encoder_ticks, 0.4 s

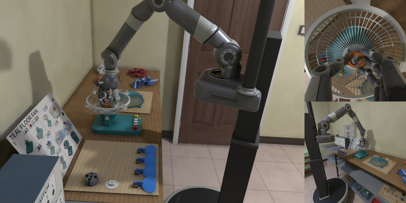R joints -12 51 -8 94 2 38 8, 653 62 156, 5 1 -100, 93 -36 5, 45, tips 0 -31 175, 30 23 176, 0 37 179, -30 19 175. Torso joints 909. Base. Camera -49 1240 805, 32 -85 -42, -93 -37 6
1914,2626,1957,3123,2072,2478,2141,45,0,-31,175,30,23,176,0,37,179,-30,19,175,909,0,0,2048

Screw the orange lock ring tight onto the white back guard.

1773,2661,1782,3102,2228,2540,2617,30,0,-7,167,30,17,174,0,13,173,-30,17,174,910,0,0,2048
